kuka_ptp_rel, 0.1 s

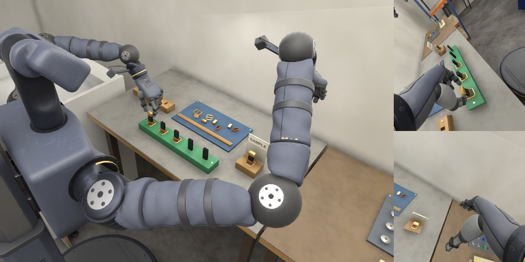R joints 118 54 -83 86 -95 90 -149, 579 -320 333, 0 0 -100, 100 0 0, 96, tips 15 -12 123, 21 106 124, 4 106 125, -13 107 122, -28 104 102. L joints 101 63 -98 117 115 -58 -35, 434 167 93, 0 0 -100, -13 99 0, 18, tips 15 -24 124, 15 -70 125, 7 -44 70, -10 -40 64, -22 -40 56. Torso joints 563. Base. Camera -74 -611 802, 53 54 -66, 73 -68 3

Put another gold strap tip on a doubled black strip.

R: PTP_REL {A1 -0.04, A2 -0.07, A3 -0.02, A4 -0.11, A5 -0.01, A6 -0.04, A7 -0.04}
L: PTP_REL {A1 -0.84, A2 -1.84, A3 0.51, A4 -3.50, A5 1.54, A6 -0.32, A7 -0.05}
L: GRIP(18.5)
L: SET_ring({ring_x 0.1, ring_y 0.2, ring_z 1.9})
